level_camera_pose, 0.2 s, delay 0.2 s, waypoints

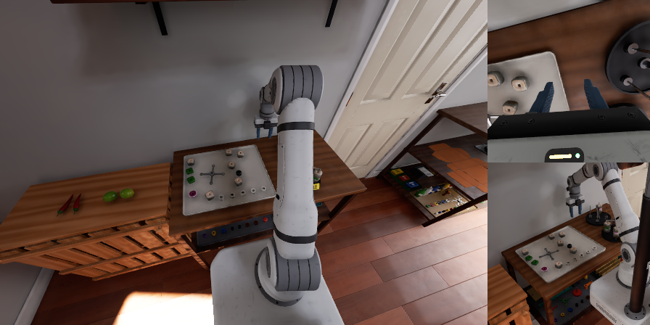R 108 554 688, 0 100 0, 99 0 11, 51. Base. Camera 1527, 0 74 67, 100 0 0
R527639422500600500599500511051 B500500500

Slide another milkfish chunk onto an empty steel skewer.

R503645414500600500599500515051 B501500500
